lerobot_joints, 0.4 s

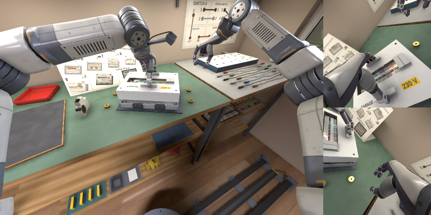R joints 106 34 -78 56 101 -80 -18, 692 -226 142, 0 0 -100, 73 68 0, 37, tips 15 21 124, 24 73 125, 7 73 125, -10 40 66, -21 39 60. L joints 116 24 -93 91 81 -77 63, 599 25 113, 1 -3 -100, -99 12 -2, 96, tips 16 23 117, 21 -114 119, 4 -114 121, -12 -114 117, -28 -107 101. Torso joints 468. Base. Head -2 41. Camera 134 -3 337, 75 -3 -66, -4 -100 0
{"right_j1.pos": 106.1, "right_j2.pos": 34.3, "right_j3.pos": -78.1, "right_j4.pos": 55.7, "right_j5.pos": 101.4, "right_j6.pos": -79.7, "right_j7.pos": -18.5, "right_grip.pos": 39, "right_thumb_x.pos": 15.1, "right_thumb_y.pos": 20.7, "right_thumb_z.pos": 124.1, "right_index_x.pos": 23.9, "right_index_y.pos": 73.0, "right_index_z.pos": 125.4, "right_middle_x.pos": 6.6, "right_middle_y.pos": 73.2, "right_middle_z.pos": 124.9, "right_ring_x.pos": -9.6, "right_ring_y.pos": 39.8, "right_ring_z.pos": 66.1, "right_little_x.pos": -21.4, "right_little_y.pos": 39.0, "right_little_z.pos": 59.8, "left_j1.pos": 116.0, "left_j2.pos": 23.9, "left_j3.pos": -92.9, "left_j4.pos": 90.6, "left_j5.pos": 81.4, "left_j6.pos": -77.5, "left_j7.pos": 62.6, "left_grip.pos": 100, "left_thumb_x.pos": 16.1, "left_thumb_y.pos": 23.2, "left_thumb_z.pos": 117.2, "left_index_x.pos": 21.0, "left_index_y.pos": -114.1, "left_index_z.pos": 118.9, "left_middle_x.pos": 4.0, "left_middle_y.pos": -114.2, "left_middle_z.pos": 120.7, "left_ring_x.pos": -12.3, "left_ring_y.pos": -114.2, "left_ring_z.pos": 117.5, "left_little_x.pos": -28.4, "left_little_y.pos": -106.9, "left_little_z.pos": 100.6, "t1.pos": 467.7, "forward.pos": 0.0, "left.pos": 0.0, "turn_left.pos": 0.0, "pan.pos": -2.1, "tilt.pos": 41.2}

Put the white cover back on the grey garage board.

{"right_j1.pos": 106.2, "right_j2.pos": 34.4, "right_j3.pos": -78.1, "right_j4.pos": 55.8, "right_j5.pos": 101.4, "right_j6.pos": -79.7, "right_j7.pos": -18.4, "right_grip.pos": 39, "right_thumb_x.pos": 15.3, "right_thumb_y.pos": 20.5, "right_thumb_z.pos": 124.1, "right_index_x.pos": 23.9, "right_index_y.pos": 73.1, "right_index_z.pos": 125.4, "right_middle_x.pos": 6.6, "right_middle_y.pos": 73.2, "right_middle_z.pos": 124.8, "right_ring_x.pos": -9.6, "right_ring_y.pos": 40.2, "right_ring_z.pos": 65.5, "right_little_x.pos": -20.8, "right_little_y.pos": 39.4, "right_little_z.pos": 59.3, "left_j1.pos": 115.6, "left_j2.pos": 24.0, "left_j3.pos": -93.0, "left_j4.pos": 91.0, "left_j5.pos": 80.9, "left_j6.pos": -77.2, "left_j7.pos": 63.0, "left_grip.pos": 100, "left_thumb_x.pos": 12.1, "left_thumb_y.pos": 7.5, "left_thumb_z.pos": 121.2, "left_index_x.pos": 20.4, "left_index_y.pos": -96.1, "left_index_z.pos": 124.0, "left_middle_x.pos": 3.9, "left_middle_y.pos": -105.0, "left_middle_z.pos": 122.4, "left_ring_x.pos": -12.4, "left_ring_y.pos": -109.5, "left_ring_z.pos": 119.1, "left_little_x.pos": -28.4, "left_little_y.pos": -107.3, "left_little_z.pos": 99.9, "t1.pos": 467.7, "forward.pos": 0.0, "left.pos": 0.0, "turn_left.pos": 0.0, "pan.pos": -2.0, "tilt.pos": 41.2}
